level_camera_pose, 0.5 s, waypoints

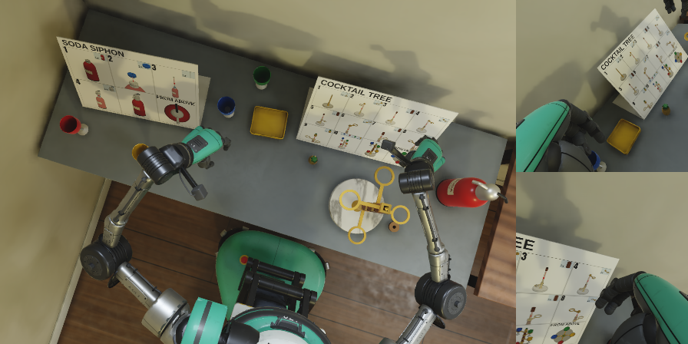R 434 1105 116, 0 100 1, 73 -1 68, 52, tips 15 13 124, 23 80 125, 6 80 125, -9 40 66, -22 39 60. L -93 1014 102, 15 98 -14, -67 -1 -74, 25, tips 15 -20 124, 15 -74 125, 7 -44 74, -10 -40 66, -21 -39 59. Base. Camera 1414, 1 100 6, 100 -1 0
R608776279500600501573499568052t500500500i500500500m500500500r500500500l500500500 L477753275515598486433499426025t500500500i500500500m500500500r500500500l500500500 B500500500

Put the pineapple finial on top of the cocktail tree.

Rl500500499 Li500501500m500501499r500500499 B464598500
